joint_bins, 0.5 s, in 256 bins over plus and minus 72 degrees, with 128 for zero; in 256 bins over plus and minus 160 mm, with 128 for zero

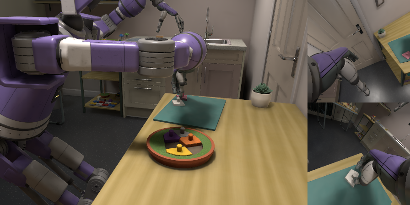R joints 124 5 -92 76 116 -60 -47, 474 162 60, 0 0 -100, -34 94 0, 28, tips 15 25 124, 24 68 126, 6 68 125, -10 40 66. L joints 114 93 -41 96 92 -91 4, 426 499 278, 0 0 -100, -100 0 0, 96, tips 15 12 123, 21 -106 124, 4 -106 125, -13 -107 122. Torso joints 300. Base. Camera 441 -824 381, -7 93 -35, 100 7 1

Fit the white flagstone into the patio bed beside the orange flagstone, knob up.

126 128 124 127 128 132 125 28 128 133 128 128 123 128 128 122 128 128 128 128 128 128 128 128 128 128 128 255 128 128 128 128 128 128 128 128 128 128 128 128 127 128 128 128
